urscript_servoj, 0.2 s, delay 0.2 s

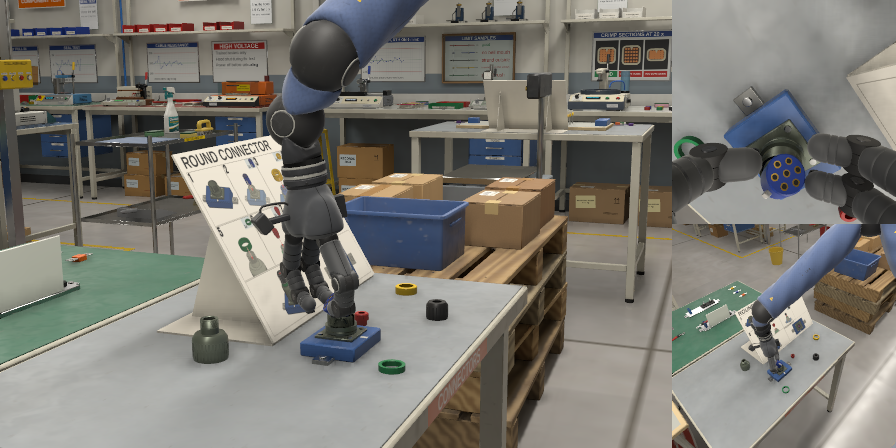R joints 129 -1 -140 101 -40 37 -143, 715 51 906, -11 -9 -99, 86 -51 -5, 32, tips 0 -28 159, 15 27 160, -15 27 160. Torso joints 596. Camera 80 1022 1246, 53 -83 -19, -84 -54 -2
servoj([2.2527, -0.0218, -2.4389, 1.7563, -0.6962, 0.6541, -2.4945])
rq_move(201)
set_thumb([0.000, -0.028, 0.159])
set_index([0.015, 0.027, 0.160])
set_middle([-0.015, 0.027, 0.160])
set_torso([0.596])

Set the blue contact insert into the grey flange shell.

servoj([2.2382, -0.0050, -2.4114, 1.7569, -0.7359, 0.6422, -2.5091])
rq_move(216)
set_thumb([0.000, -0.024, 0.159])
set_index([0.015, 0.019, 0.160])
set_middle([-0.015, 0.024, 0.160])
